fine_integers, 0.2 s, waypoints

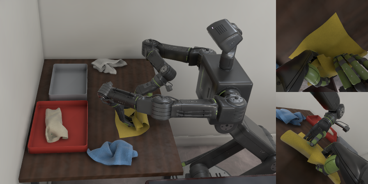R 408 -43 866, 15 1 -99, 98 11 15, 19, tips 16 24 126, 22 59 127, 4 56 126, -13 52 123, -28 50 109. L 423 22 862, -97 -1 -24, -24 0 97, 63, tips 15 -8 124, 21 -85 125, 4 -86 125, -13 -86 122, -28 -89 109. Base. Camera 640 1392 1935, -12 -82 -56, -99 11 6
40774,-4304,86584,20214,22661,1666,1880,1586,2393,12562,2164,5936,12685,381,5611,12631,-1323,5239,12295,-2803,5031,10890,42304,2237,86165,13869,-13803,-10754,6252,1531,-797,12448,2124,-8534,12536,395,-8564,12531,-1302,-8631,12153,-2815,-8889,10930,0,0,0

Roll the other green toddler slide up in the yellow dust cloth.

40745,-4305,86617,20222,22659,1668,393,1654,5032,11789,2048,4462,12157,427,4894,12306,-1224,4733,12077,-2794,5026,10890,42331,2236,86247,13877,-13801,-10754,7077,1530,-356,12448,2122,-8950,12535,396,-9014,12531,-1201,-9028,12147,-2800,-9186,10838,-3,-2,0
